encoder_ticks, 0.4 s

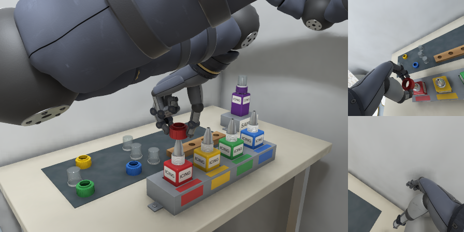R joints 64 26 -41 83 36 -89 32, 681 -190 314, 0 0 -100, 100 0 0, 96, tips 15 -12 123, 21 106 124, 4 106 125, -13 107 122, -28 104 102. L joints 53 40 -84 135 21 -105 100, 398 122 155, 0 0 -100, -97 -26 0, 30, tips 15 -23 125, 24 -68 125, 6 -68 125, -10 -43 56, -22 -41 51. Torso joints 826. Camera 21 504 374, 67 -66 -34, -70 -72 0
2774,2344,1583,2989,2460,1035,2410,96,15,-12,123,21,106,124,4,106,125,-13,107,122,-28,104,102,2652,2498,1091,3579,2281,856,3180,30,15,-23,125,24,-68,125,6,-68,125,-10,-43,56,-22,-41,51,826

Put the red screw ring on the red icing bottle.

2773,2344,1583,2989,2460,1035,2410,96,15,-12,123,21,106,124,4,106,125,-13,107,122,-28,104,102,2633,2500,1076,3559,2252,881,3182,16,16,-40,120,23,-61,123,5,-58,122,-10,-43,56,-21,-41,52,826
